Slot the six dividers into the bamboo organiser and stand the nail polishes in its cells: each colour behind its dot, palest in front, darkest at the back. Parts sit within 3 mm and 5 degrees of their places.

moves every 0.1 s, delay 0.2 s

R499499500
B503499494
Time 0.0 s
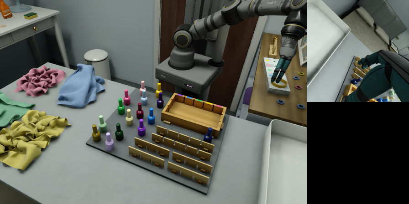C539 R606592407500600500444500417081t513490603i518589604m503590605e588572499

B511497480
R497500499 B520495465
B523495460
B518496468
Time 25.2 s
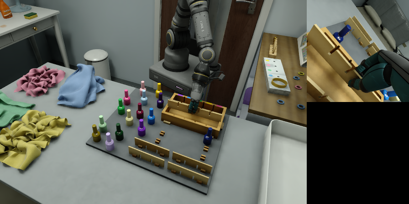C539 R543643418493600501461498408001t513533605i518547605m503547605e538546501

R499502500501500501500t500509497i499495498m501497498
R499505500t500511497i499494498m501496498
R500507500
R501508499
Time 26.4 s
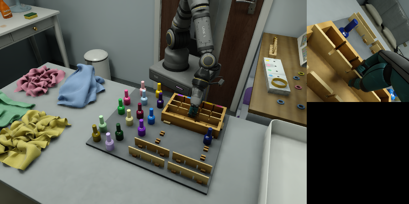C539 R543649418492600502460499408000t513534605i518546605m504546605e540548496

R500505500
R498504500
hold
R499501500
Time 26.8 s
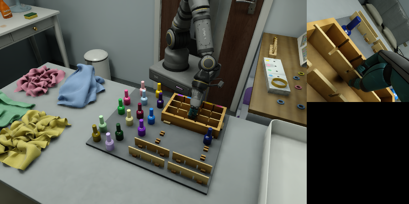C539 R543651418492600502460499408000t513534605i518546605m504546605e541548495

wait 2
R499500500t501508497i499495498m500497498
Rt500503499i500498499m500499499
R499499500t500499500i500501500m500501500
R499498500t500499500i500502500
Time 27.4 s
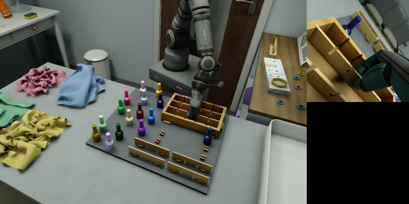C539 R543652418492600502461499408000t513534605i517546605m504546605e541548495

R499489500t500498500i500502500m500502500
R499479500t500498500i500503500m500503500
R499467498t500493500i500505500m500506500
R497462492t500490499i500509500m500509500
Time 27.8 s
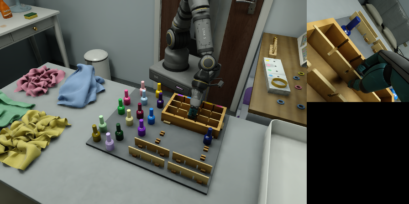C539 R543650418492600502461499408004t513532605i518548605m504548605e540548495

R493467474500501499500i500506500m500506500
R490478456500501498500
R486492441t500498500m499501500
R485500435500500498500
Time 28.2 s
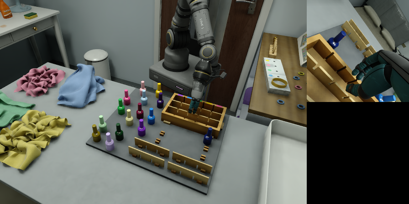C539 R542638413493600502460499408020t512523604i518556605m504556605e538546500

R484505433499500498500
R484507432498500497500
R484509432498501497500
R484511432
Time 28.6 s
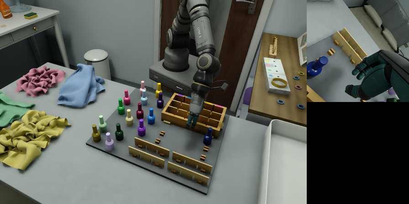C539 R538638390495600503460501408022t512522604i518556605m503557605e538552485

R485512433498501498500
R486513436498500498500
R487511445498500498500
R489510457
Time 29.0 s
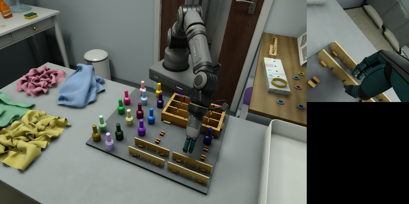C539 R534642367498600502459501409022t512522604i518556605m503557605e535567467

R493506475
R496503489499501499500
hold
hold
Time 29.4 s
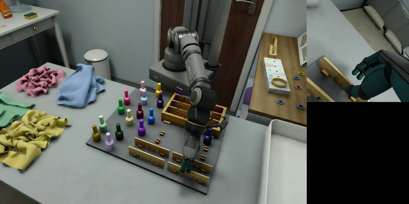C539 R531645353500600501459501409022t512522604i518556605m503557605e533588456

R500499500499500500500
hold
hold
R499510501t500503500i500498500m500498500
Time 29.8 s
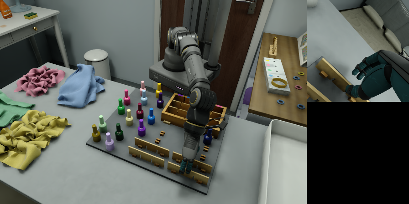C539 R531645352500600501458501409022t512522604i518556605m503557605e533589455

R500520501t500505500i500496500m500495500
R500525501t500505500i500496500
R500520500t500504500i500495500m500495500
R499512501t500504500i500495500m500495500
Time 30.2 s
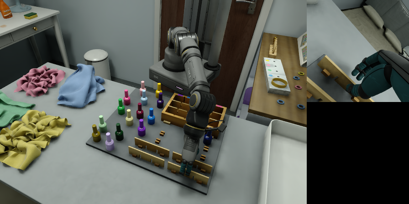C539 R531649352500600500458500409016t513525604i518554605m503554605e533590455

R499505500t500504500i500495500m500495500
Rt500504500i500495500m500495500
Rt500504500i500495500m500495500
Rt500504500i500495500m500495500
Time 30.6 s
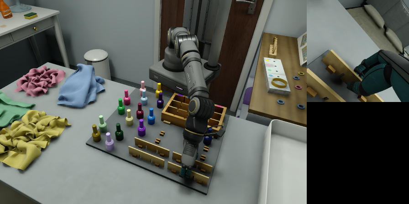C539 R531653352500600500458500409006t513529604i518548605m503548605e533591454

Rt500502500i500496500m500497500
Rt500504499i500498499m500499499
R500499501t501505498
R500492501
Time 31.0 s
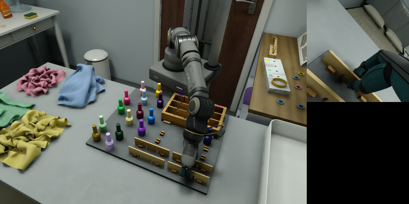C539 R531653352500600500458500409001t513531605i518545606m503545606e533592454

R500482502
R502469505499505501500
R505461511499511502500
R512461524499521503500
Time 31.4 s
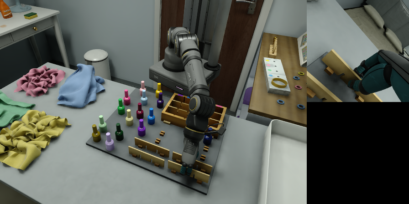C539 R531650353500600500458500409001t513532604i518545605m503546605e534591455

R518467537499529504500t500503499
R523474546499534505500
R524479550498535506500
R525482552498536506500
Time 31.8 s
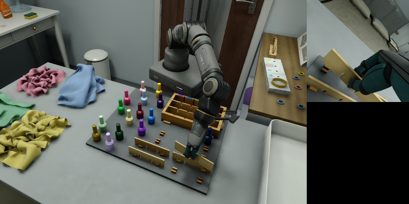C539 R535638361497600499437497423001t513532604i518546606m503546605e539580460

R525485553499536506500
R526488553499536506500
R526490553499536506500
R527492553499536506500
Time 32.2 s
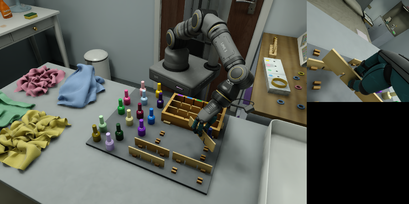C539 R544632379490600499411491456001t513532604i518546606m503546605e551571468

R526494554499536506500
R527498554500536506500
R526501553500535506500
R524509548500534505500
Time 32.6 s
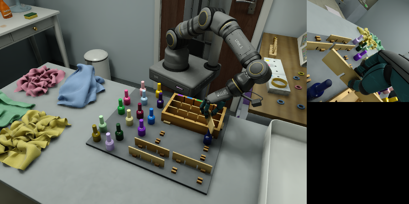C539 R552629398484599502401484497001t513532604i518546606m503546605e558570472

R520517540499531505500
R512524526500521503500
R506526513500511502500
R501519504
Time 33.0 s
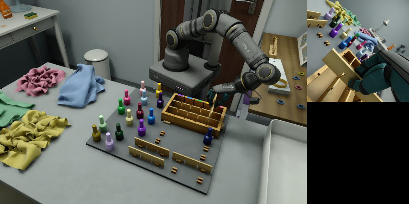C539 R560632414480598508409478535001t513532604i518546606m503546605e563572473

hold
hold
hold
R498503501502499499500
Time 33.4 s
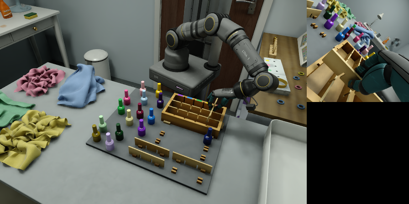C539 R561638415479597509411477540001t513532604i518546606m503546605e565576472

R498505501503497499500
R498507500
R499506500
R499505500
R499504500
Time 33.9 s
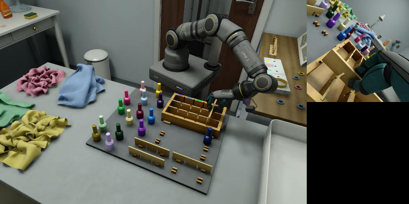C539 R561640416479597511410477538001t513532604i518546606m503546605e565576471

R500503500
hold
R500501500500500499500
R500501500500500498500
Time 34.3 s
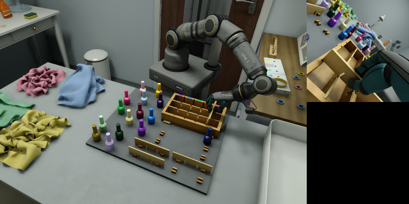C539 R561642415479597511410477538001t513532604i518546605m503546605e565577471

R499501502498500494500
R497501503495500490500
R494501504494500488500
R493501504495500489500
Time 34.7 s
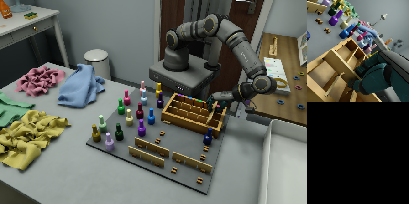C539 R562642416483598510409481538001t513532604i518545605m503545605e565576471

R494500501497500493500
R495500498
R499501496499500499500
R501501497
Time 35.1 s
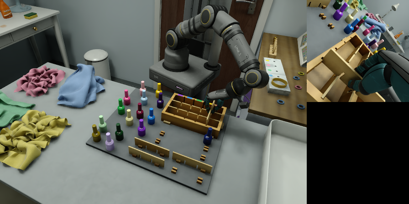C539 R560643416495600505408493538001t513532604i518545605m503545605e561569474

R502501499
R501501502
hold
R498501502
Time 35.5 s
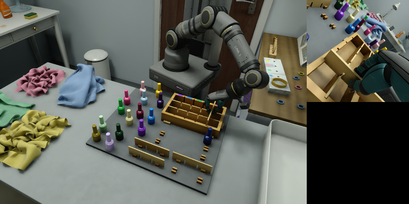C539 R561643415495600504408494539001t512532604i518546605m503545605e561570474

hold
hold
hold
R498500500497500499500t500504499i499496498m501498499
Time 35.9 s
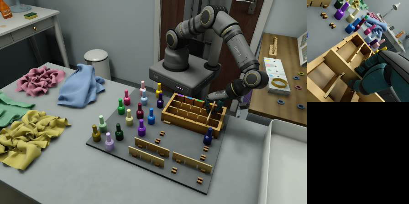C539 R560644416495600504408494538001t513532604i518546605m503545605e561569474

R498501501495500498500t500507497i499494497m501497498
R498502501495500499500t500508497
R498504500i500494498m500497499
R499505501499500500500
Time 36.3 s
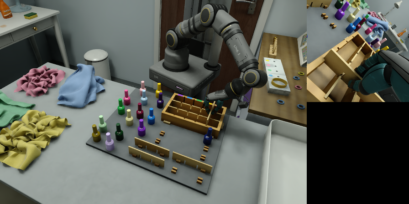C539 R560644416496600500408497539000t513532604i517545605m504545605e560568475

R500507502
R499507501
R498508499
R499507500
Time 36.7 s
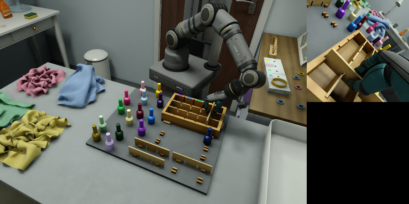C539 R560646416496600499408497539000t513532604i518545605m503545605e561568476

R500507501
R499507501
R498507499
R499506500
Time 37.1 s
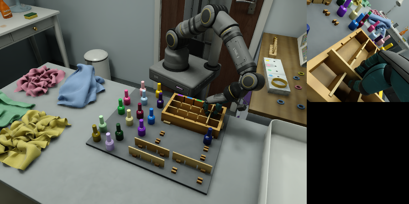C539 R560649416496600499408497539000t513532604i518544605m503545605e561569475

R500505501
R499505501
R498504499
R498503499
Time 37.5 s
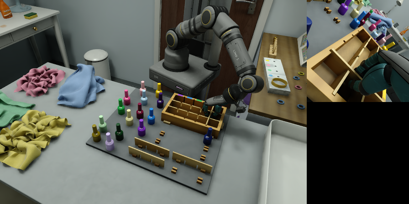C539 R560651416496600499408497539000t512532604i518544605m503545605e561570474

R499501500
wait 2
Rt501506498i499496498m500498499
Rt500502500i500499500m500499500
Rt500499500i500501500m500501500
R499498500t500499500i500501500m500502500
R499490500t500498500i500502500m500502500
R499480500t500498500i500503500m500503500
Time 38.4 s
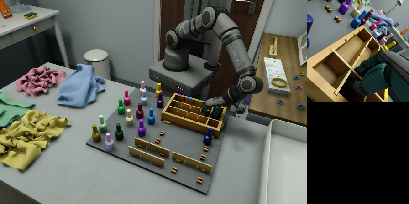C539 R560652416496600499408497539001t512531604i518545605m503545605e562570474

R499467500500499500500t500494500i500507500m500507500
R496460498500496500500t500493500i500509500m500510500
R485464490500488500500i500508500
R471475480500479500500
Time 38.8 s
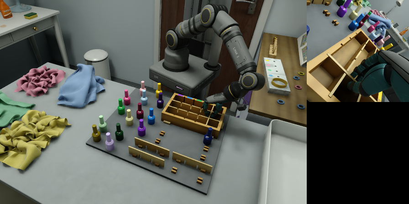C539 R560646416497600499408497538008t512528604i518548605m503549605e561568475

R458487471501472499500
R452495466501468499500
R449500464501467499500
R448503464500466500500
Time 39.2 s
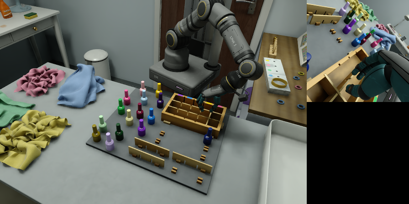C539 R552636410497600499402498519021t512523604i518556605m503557605e556563478

R448505463500466500500
R449507463500465500500
R449508463500465499500
R449509464500466499500
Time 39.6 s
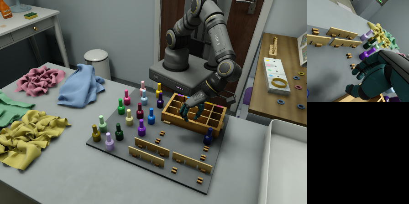C539 R535637397498600499402498479021t512523604i518556605m503557605e549560477

R448509464500466499500
R449510464500466499500
R449510464500466499500
R451511465499467499500
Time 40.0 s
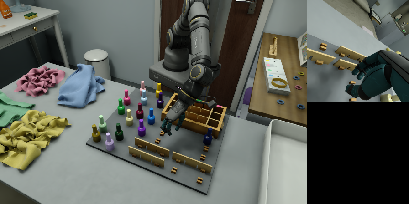C539 R518640384499600501419500441021t512523604i518556605m503557605e540561474

R457509469499471499500
R465507476499477499500
R478504485499486499500
hold
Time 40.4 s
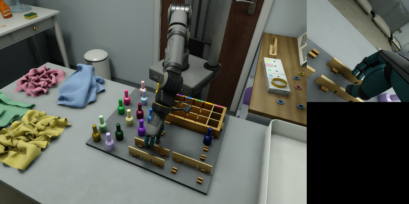C539 R502644372500600502448501415021t512523604i518556605m503557605e524568467

hold
hold
hold
hold
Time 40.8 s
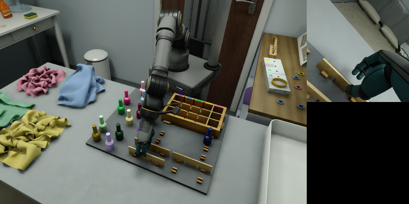C539 R497645368500600501459501409021t512523604i518556605m503557605e517572466

hold
R499499501
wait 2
R500510501t500505500i500496500m500495500
R500520502
R500524502i500496500m500495500
R500520501t500504500i500495500m500495500
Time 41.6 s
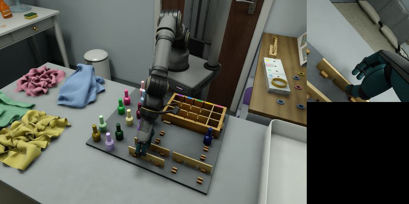C539 R497645368500600501459501409020t512523604i518556605m503556605e517572466

R500512500t500503500m500495500
Rt500503500i500495500m500495500
Rt500504500i500495500m500495500
Ri500495500m500495500
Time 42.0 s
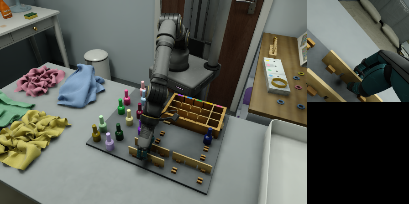C539 R497653368500600501459501409008t513529604i518550605m503549605e517574464

Rt500504500i500495500m500495500
Rt500501499i500499499m500499499
Rt501504499i499498499m500499499
R499498501
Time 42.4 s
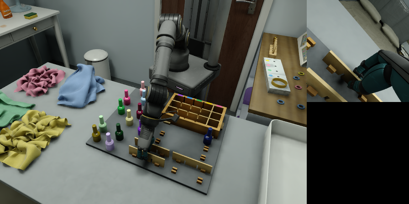C539 R497653368500600501459501409002t513531605i518546606m503545606e517575464

R499492501m500498499
R499483501t500504499i500497499
R501471502499502500500m500497499
R504464505499506501500
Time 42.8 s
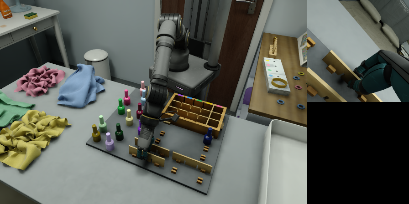C539 R497653368500600501459501409001t513532604i517546605m503546606e517574464

R515466514499515502500
R527473525500523504500
R536482533499530505500
R540488537498533505500e549480518
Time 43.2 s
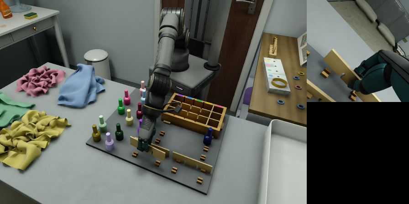C539 R498642370499600500453499412001t513532604i518545605m503545606e521569467

R541492539498534505500
R541495540498534506500
R541497540499534506500
R542499539499534506500
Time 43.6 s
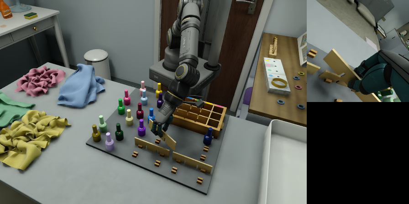C539 R511637382494600499424495435001t513532604i518545605m503545606e537561474

R542500539499534506500
R543501540499534506500
R542502540499534505500
R542503539499534505500
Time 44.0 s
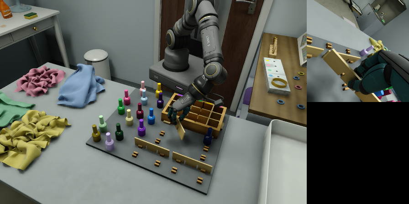C539 R525637396487599500405488470001t513532604i518545605m503545606e548560477

R542503539499534505500
R541503538500533505500
R536503534500529504500
R529503527500524503500
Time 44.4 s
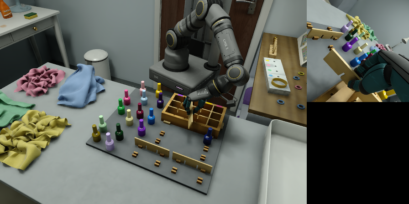C539 R540637409482598504402482510001t513532604i518545605m503545606e556564477

R518502517500515502500
hold
hold
R499500501
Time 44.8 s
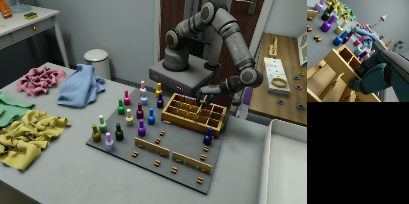C539 R551638420480598509410478539001t513532604i518545605m503545606e561567476

hold
hold
R497503500499497496500
R496506500499494493500
R496506500499494493500
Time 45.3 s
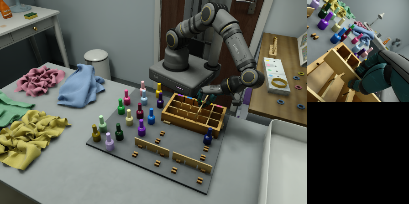C539 R551638420480597509411478540001t513532604i518545605m503545606e561568476

hold
hold
hold
Rt499504499i500498499
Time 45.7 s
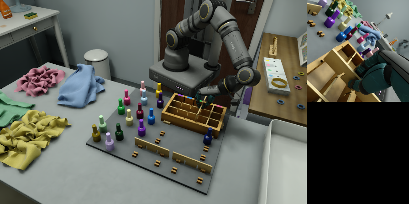C539 R551640420486599507408484535001t513532604i518545605m503545606e559565478

hold
R499500500499499500500
hold
R500502500
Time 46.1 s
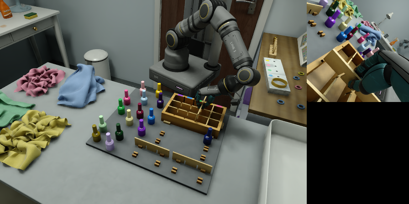C539 R551640420486599507408484535001t512532605i518545605m503545606e559565478

hold
R500503500
hold
R500501500500500499500
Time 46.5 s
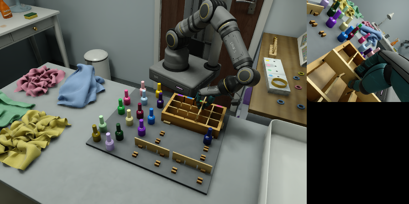C539 R551641420486599506407484534001t512532605i518546605m503545606e560565478

R500501500499500498500
R499501502497500494500
R497500503495500490500
R494500504494500488500
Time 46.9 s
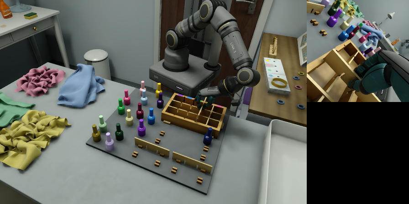C539 R551642420487599506407486534001t512532605i518546605m503545606e560565478

R493500504495500489500
R493501501497500493500
R495501498
R499501496
